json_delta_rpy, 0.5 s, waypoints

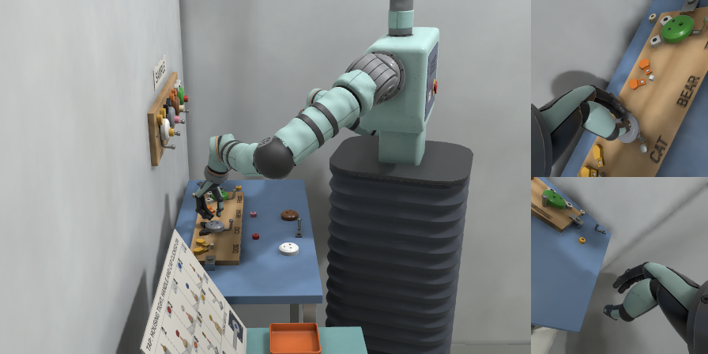R 361 -197 935, 0 0 -100, 100 0 0, 31, tips 12 17 104, 20 61 105, 5 61 105. L 433 255 896, -31 -2 -95, -95 -1 31, 12, tips 14 -31 102, 19 -55 104, 5 -55 103. Base. Camera -243 1709 1639, 32 -87 -37, -94 -34 -1

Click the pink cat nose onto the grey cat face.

{"right": {"position": {"x": 0.2, "y": 0.1, "z": -0.2}, "thumb": {"thumb_x": -0.1, "thumb_y": -0.5, "thumb_z": 0.3}, "index": {"index_x": 0.0, "index_y": 0.2, "index_z": 0.0}, "middle": {"middle_x": 0.0, "middle_y": 0.3, "middle_z": 0.0}}, "left": {"position": {"x": -0.1, "y": -0.2, "z": 23.9}, "grip": 0.32, "thumb": {"thumb_x": -1.2, "thumb_y": 10.3, "thumb_z": 2.8}, "index": {"index_x": 0.7, "index_y": -4.0, "index_z": 0.8}, "middle": {"middle_x": 0.0, "middle_y": -3.8, "middle_z": 1.7}}, "base": {"forward": 0.1, "left": -0.1, "turn_left": 0.0}}
